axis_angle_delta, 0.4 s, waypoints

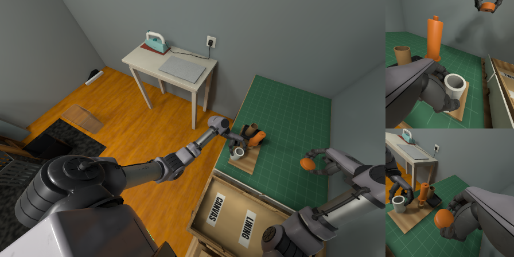R 620 -191 288, -10 14 -99, 82 58 0, 35, tips 15 18 125, 23 71 125, 5 64 126, -12 43 56, -28 40 51. L 545 29 79, -38 -62 -68, -85 53 0, 44, tips 15 -16 125, 23 -75 126, 5 -75 126, -11 -40 61, -27 -37 56. Base. Camera 204 46 798, 32 34 -88, 72 -69 0

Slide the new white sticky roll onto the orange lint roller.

right position: 0.0 0.1 0.0; gripper: 2.0; thumb: 0.2 2.5 -0.6; index: -0.1 -1.3 -0.3; middle: 0.0 -1.2 -0.5; ring: 0.0 -0.1 0.0; little: 0.0 0.0 0.0
left position: 0.0 0.0 1.6; gripper: 2.9; thumb: 0.0 -0.6 0.0; index: 0.0 0.3 0.0; middle: 0.0 0.3 0.0; ring: 0.0 -0.1 -0.1; little: 0.0 0.0 -0.1
base: 0.0 0.0 0.0
